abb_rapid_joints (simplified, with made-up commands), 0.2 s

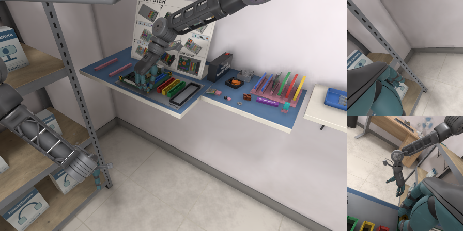R joints 59 31 -105 89 103 -55 -93, 323 -60 911, 0 0 -100, -77 64 0, 6, tips 12 36 124, 23 55 124, 6 59 125, -10 40 63. L joints -9 7 -83 44 -48 -63 145, 75 111 632, -1 0 -100, -88 -48 1, 96, tips 15 12 123, 21 -106 124, 4 -106 125, -13 -107 122. Torso joints 577. Camera -372 -267 1364, 76 11 -64, 15 -99 0
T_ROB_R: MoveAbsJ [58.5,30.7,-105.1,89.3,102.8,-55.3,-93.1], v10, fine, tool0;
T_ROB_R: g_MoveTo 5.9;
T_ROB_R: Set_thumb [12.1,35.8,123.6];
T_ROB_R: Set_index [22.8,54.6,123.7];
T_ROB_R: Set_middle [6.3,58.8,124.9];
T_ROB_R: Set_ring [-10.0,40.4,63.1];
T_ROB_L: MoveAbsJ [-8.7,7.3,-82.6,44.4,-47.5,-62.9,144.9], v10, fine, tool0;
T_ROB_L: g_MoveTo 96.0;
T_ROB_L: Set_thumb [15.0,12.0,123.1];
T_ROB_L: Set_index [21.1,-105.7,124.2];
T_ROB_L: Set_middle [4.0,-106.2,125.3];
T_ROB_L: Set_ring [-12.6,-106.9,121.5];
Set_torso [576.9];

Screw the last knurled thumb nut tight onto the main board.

T_ROB_R: MoveAbsJ [57.8,35.9,-105.9,94.8,99.3,-42.4,-76.2], v150, fine, tool0;
T_ROB_R: g_MoveTo 0.0;
T_ROB_R: Set_thumb [19.6,67.1,109.1];
T_ROB_R: Set_index [20.5,43.8,119.1];
T_ROB_R: Set_middle [5.3,42.7,116.3];
T_ROB_R: Set_ring [-10.0,40.4,60.8];
T_ROB_L: MoveAbsJ [-8.7,7.4,-82.6,44.3,-47.5,-62.9,144.9], v10, fine, tool0;
